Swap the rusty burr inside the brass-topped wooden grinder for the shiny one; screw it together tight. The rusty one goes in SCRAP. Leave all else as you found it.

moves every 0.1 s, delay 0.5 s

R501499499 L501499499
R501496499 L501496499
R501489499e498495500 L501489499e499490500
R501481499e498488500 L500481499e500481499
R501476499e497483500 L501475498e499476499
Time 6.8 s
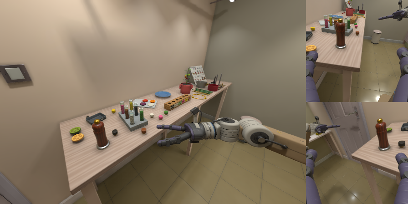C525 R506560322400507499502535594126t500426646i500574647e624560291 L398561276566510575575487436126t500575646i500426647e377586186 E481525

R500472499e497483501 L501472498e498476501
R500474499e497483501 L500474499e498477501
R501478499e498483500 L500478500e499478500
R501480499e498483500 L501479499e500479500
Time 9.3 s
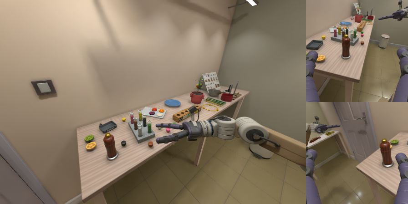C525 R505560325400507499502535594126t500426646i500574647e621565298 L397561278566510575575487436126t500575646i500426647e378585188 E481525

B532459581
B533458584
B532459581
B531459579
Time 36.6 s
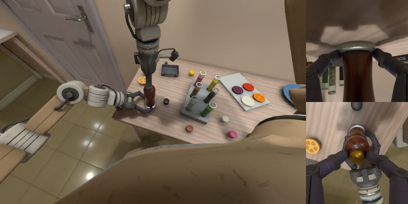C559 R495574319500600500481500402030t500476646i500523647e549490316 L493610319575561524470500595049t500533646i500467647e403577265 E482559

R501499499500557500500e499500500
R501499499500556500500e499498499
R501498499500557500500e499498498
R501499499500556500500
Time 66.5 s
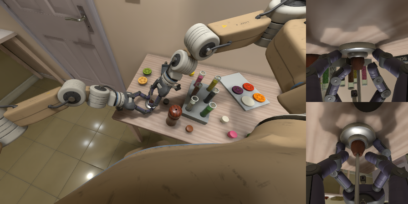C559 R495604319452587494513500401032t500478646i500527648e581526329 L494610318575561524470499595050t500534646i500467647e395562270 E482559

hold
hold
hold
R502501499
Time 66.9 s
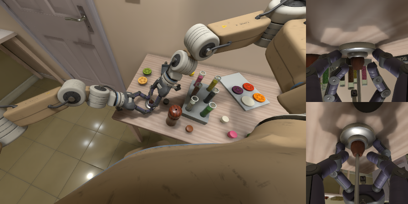C559 R495604319452587494513500401029t500478646i500523647e581526329 L494610318575561524470499595050t500534646i500467647e395562271 E482559

R504503499
R505504498
R504504498
R503502499
R501500499
hold
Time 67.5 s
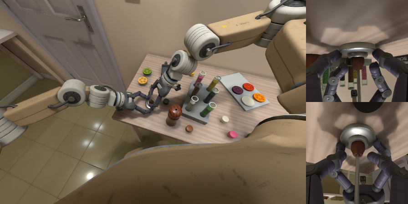C559 R496604319452587494513500401034t500475646i500525647e582527329 L494610318575561524470499595050t500534646i500467647e395562271 E482559

hold
hold
Rt500505500i500495500
hold
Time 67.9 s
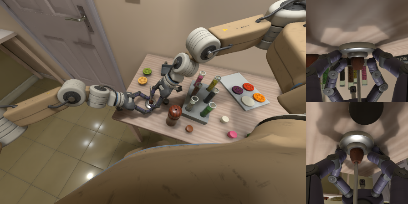C559 R498606319452587494513500401034t500475646i500525647e583528329 L494610318575561524470499595050t500534646i500467647e395562271 E482559

Rt500505500i500495500
Rt500505500i500495500
Rt500505500i500495500
Rt500501500i500495500
Rt500502499i500498499
Rt500514494i500481491
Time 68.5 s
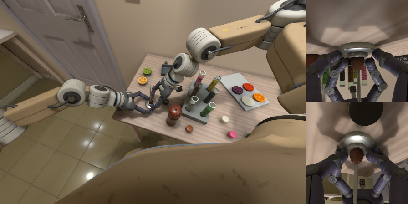C559 R498606319452587494513500401026t500479646i500521647e583528329 L494610318575561524470499595050t500534646i500467647e395562271 E482559

Rt500526487i500465480
Rt500533481i500455470
Ri500456470
hold
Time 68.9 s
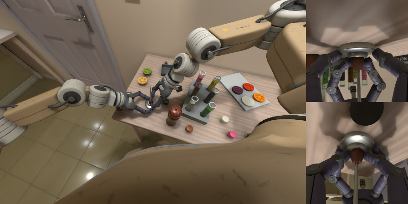C559 R498606319452587494513500401020t500481647i500518647e583528329 L494610318575561524470499595050t500534646i500467647e395562270 E482559

hold
R500498499t500530483
R500496499
R500493499t500528485i500459474
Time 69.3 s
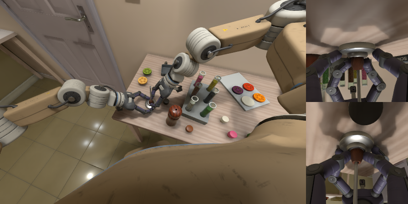C559 R497606319452587493513500401016t500484645i500516646e583528329 L494610318575561524470499595050t500534646i500467647e395562271 E482559

R501492499t500522490i500468482
R500495499t500518492i500473486
Rt500520490i500469482
Rt500523488i500465478
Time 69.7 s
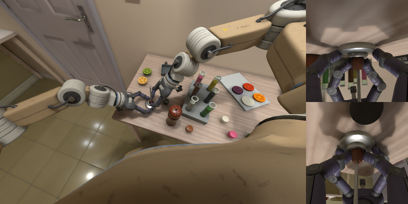C559 R497606319452587493513500401015t500484645i500516646e583528329 L494610318575561524470499595050t500534646i500467647e395562270 E482559

Rt500526485i500462474
Rt500521489i500469481
Rt500507497i500489495
R500499499t500498500i500501500
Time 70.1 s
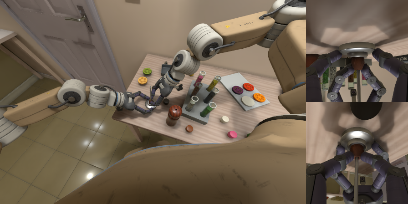C559 R498604319452587494513500401009t500487644i500513645e583526329 L494610318575561524470499595050t500534646i500467647e395562270 E482559

Rt500496500i500503500
Rt500496500i500504500
hold
Ri500503500
Rt500498501i500503501
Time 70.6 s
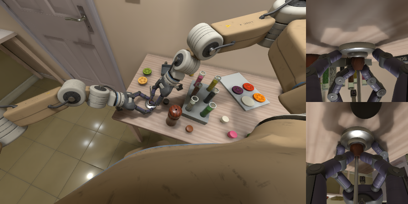C559 R497603319452587494513500401008t500487644i500512645e583526329 L494610318575561524470499595050t500534646i500467647e395562270 E482559

Rt500497501i500503501
Rt500497501i500503501
R500500499t500497501
R500502499i500502501
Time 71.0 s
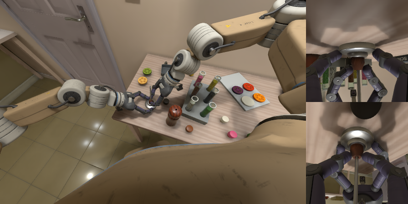C559 R497604319452587494513500401019t500482645i500518645e583526329 L494610318575561524470499595050t500534646i500467647e395562271 E482559

R500504499
R500506499
R499506499
hold
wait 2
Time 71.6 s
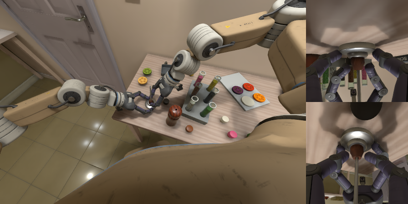C559 R498604319452587494513500401026t500478646i500521646e583527329 L494610318575561524470499595050t500534646i500467647e395562271 E482559

R500499499t500505500i500495500
R501499499
Rt500505500i500494500
Rt500501500i500498499
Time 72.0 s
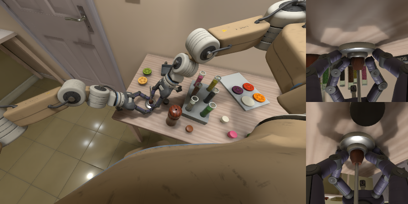C559 R497607319452587494513500401026t500478646i500521647e583529329 L494610318575561524470499595050t500534646i500467647e395562271 E482559

Rt500513494i500479491
Rt500525487i500463479
Rt500533480i500453467
hold
Rt500532481
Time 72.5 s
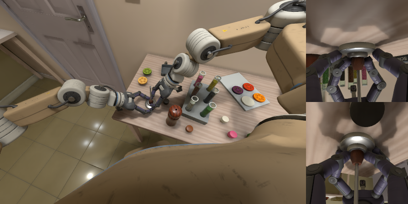C559 R498607319452587494513500401021t500482647i500519648e583529329 L494610318575561524470499595050t500534646i500467647e395562271 E482559

hold
R500499499
hold
Rt500527485i500458474
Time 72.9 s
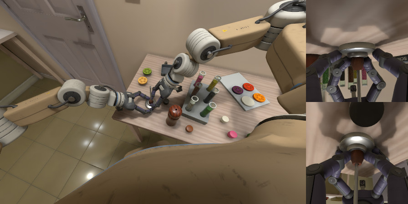C559 R498607319452587493513500401018t500484645i500518647e583529329 L494610318575561524470499595050t500534646i500467647e395562271 E482559

Rt500521490i500466482
Rt500516493i500473487
Ri500474488
Rt500515494i500475489
hold
R500498499
hold
Rt500517493i500473487
R500498499500500500500t500516493i500474488
Rt500515494i500475489
Rt500517493i500473487
Rt500516493i500474488
Rt500518492i500470485
Rt500523489i500464480
R500497499t500526486i500460476
Rt500529483i500456471
R500496499t500532481i500453467
hold
R500495499
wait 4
R501497499t500528484i500457472
R501498499t500511494i500477488
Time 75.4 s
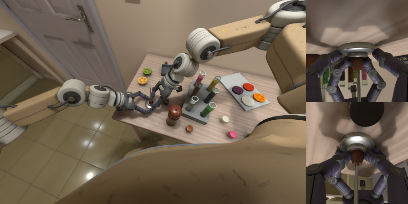C559 R498606319452587493513500401018t500484645i500518647e583528329 L494610318575561524470499595050t500534646i500467647e395562270 E482559

R501498499t500491500i500504498
Rt500483501i500514500
Rt500481501i500518500
Rt500489501i500514501
R500496499t500497500i500505500
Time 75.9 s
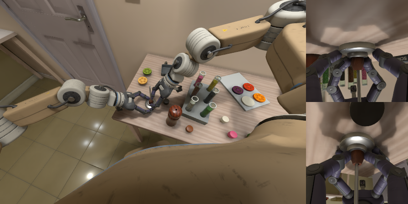C559 R498607319452587493513500401018t500484645i500518647e583529329 L494610318575561524470499595050t500534646i500467647e395562270 E482559

R500493498500498500500t500501500i500503500e498491499 Lt500499500
R499492498500495500500e498492500
R499492499500493500500i500501500
R499493500500492500500
